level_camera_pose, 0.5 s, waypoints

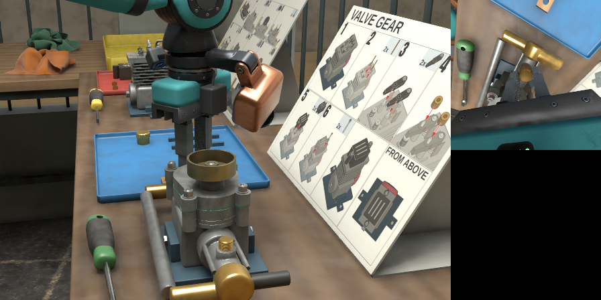R -42 288 735, 0 100 0, 60 0 80, 24. Camera 373, 0 35 94, 100 0 0
R489572434500600500560500580024

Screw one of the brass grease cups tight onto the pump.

R489572434500600500593500536000
